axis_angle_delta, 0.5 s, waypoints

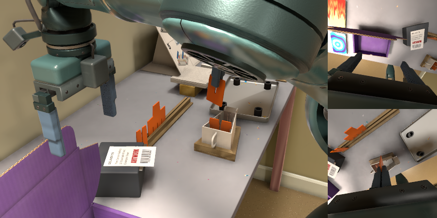R 385 -121 181, 11 -2 -99, -31 -95 -1, 2. L 429 331 288, 0 0 -100, 0 -100 0, 110. Base. Camera 110 656 555, 43 -76 -48, -88 -47 -4

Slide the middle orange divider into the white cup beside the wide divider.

right position: -2.7 1.0 -2.7; rotation: -0.06 -0.05 1.00 18.1; gripper: 0.0
left position: 0.0 0.0 0.0; rotation: 0.91 -0.40 0.12 0.1
base: 0.0 0.0 0.0
